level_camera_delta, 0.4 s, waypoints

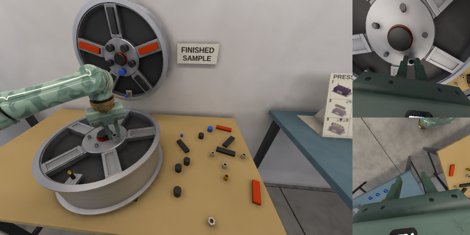R 494 246 18, 0 100 1, -93 0 36, 50. L -234 339 381, 0 100 0, 89 0 46, 18. Base. Head 21 34. Camera 529, 0 56 83, 100 0 0

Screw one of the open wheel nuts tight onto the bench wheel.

R500500500 L500500499500603501482 B500500500 E500500
